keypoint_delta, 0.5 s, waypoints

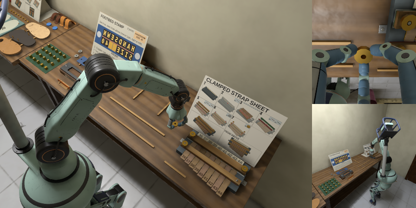R 98 1011 661, 1 100 0, 35 0 -94, 24, tips 0 -21 146, 17 10 145, -17 10 145. Base. Camera 1954, 0 79 61, 100 0 0

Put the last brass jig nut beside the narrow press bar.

R500500500506499487495500514t500511495i485493492m514492493 B512481500
